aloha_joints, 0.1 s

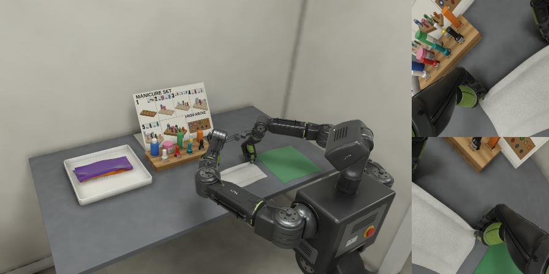R joints 94 20 -95 63 84 -76 40, 602 -108 23, -35 -3 -94, 93 7 -35, 0, tips 16 37 125, 21 51 125, 4 49 126, -12 46 122, -28 49 109. L joints 88 20 -84 64 74 -81 40, 603 100 25, -33 3 -94, -94 8 33, 0, tips 13 -42 123, 21 -48 125, 3 -52 127, -12 -47 121, -27 -49 110. Torso joints 276. Base. Camera -421 823 967, 72 -46 -51, -52 -85 5
[1.535, 0.345, -1.459, 1.124, 1.299, -1.407, 0.696, 0.00, 0.013, -0.042, 0.123, 0.021, -0.048, 0.125, 0.003, -0.052, 0.127, -0.012, -0.047, 0.121, -0.027, -0.049, 0.110, 1.634, 0.352, -1.655, 1.105, 1.467, -1.320, 0.694, 0.00, 0.016, 0.037, 0.125, 0.021, 0.051, 0.125, 0.004, 0.049, 0.126, -0.012, 0.046, 0.122, -0.028, 0.049, 0.109, 0.276, 0.000, 0.000, 0.000]

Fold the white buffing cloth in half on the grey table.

[1.535, 0.349, -1.461, 1.134, 1.291, -1.401, 0.703, 0.00, 0.017, -0.054, 0.118, 0.020, -0.043, 0.122, 0.004, -0.049, 0.124, -0.013, -0.052, 0.123, -0.028, -0.053, 0.110, 1.636, 0.357, -1.655, 1.116, 1.459, -1.312, 0.702, 0.00, 0.017, 0.054, 0.119, 0.020, 0.045, 0.123, 0.004, 0.046, 0.124, -0.013, 0.051, 0.123, -0.029, 0.053, 0.110, 0.276, 0.000, 0.000, 0.000]
